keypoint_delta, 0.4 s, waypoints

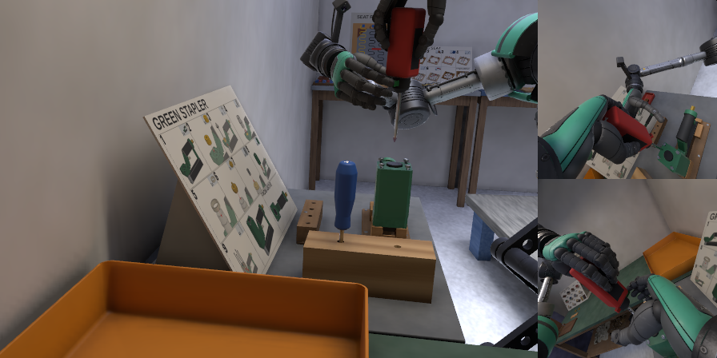R 214 89 921, 83 27 -48, -50 1 -86, 77, tips 15 2 124, 21 96 125, 4 91 126, -13 92 121, -27 90 109. L 219 27 901, -15 98 14, 70 21 -68, 36, tips 16 -17 124, 21 -69 125, 3 -68 126, -13 -64 122, -28 -66 110. Base. Camera 1186, 1 27 96, 100 -2 0

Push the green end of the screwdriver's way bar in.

R504499504498501497503500505t500500500i500493501m500500500r500500500l499503499 L500499500489497508509503489t501454482i500516495m501520491r500501500l500500500 B500500500
